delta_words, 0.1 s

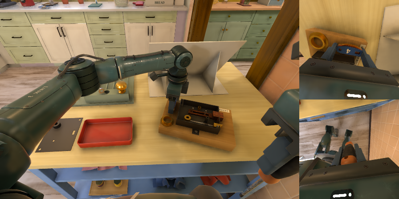R 189 205 92, 0 100 -1, 100 0 10, 33. L 97 416 433, 0 100 0, 31 0 95, 71. Base. Head 19 42. Camera 472, 0 67 74, 100 0 0

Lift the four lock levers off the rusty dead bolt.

R right 0 close 33 L open 10 B500500500 E499500
